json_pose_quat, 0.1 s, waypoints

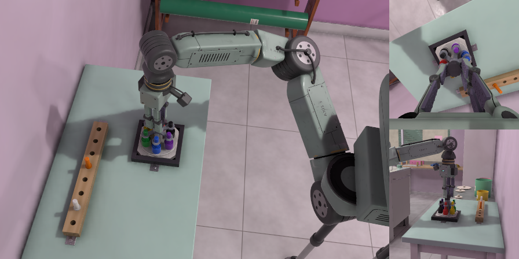R 706 -122 125, 0 0 -100, 31 95 0, 32. Base. Camera 558 535 1054, 4 -57 -82, -98 -17 7
{"arm": {"position": [0.706, -0.122, 0.125], "rotation": [0.001, -0.158, -0.987, 0.001], "gripper": 0.032}, "base": [0.000, 0.000, 0.000]}

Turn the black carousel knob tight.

{"arm": {"position": [0.707, -0.122, 0.124], "rotation": [-0.001, -0.498, -0.867, 0.002], "gripper": 0.024}}
